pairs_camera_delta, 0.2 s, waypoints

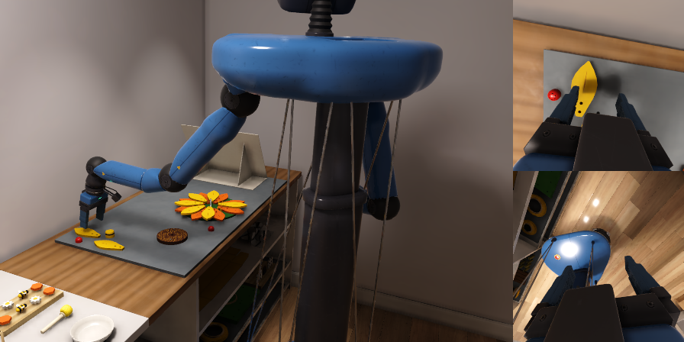R 266 223 1748, -4 95 32, 92 -10 39, 94. L -613 184 1653, -23 89 40, 41 -28 87, 70. Base. Camera 1527, 4 -95 -32

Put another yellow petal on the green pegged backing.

R: position x=+0 y=+0 z=+0 | L: position x=-22 y=+7 z=-15 rotation rx=-0.2 ry=+1.1 rz=+1.4 | base forward=+0 left=+0 turn_left=+0.0
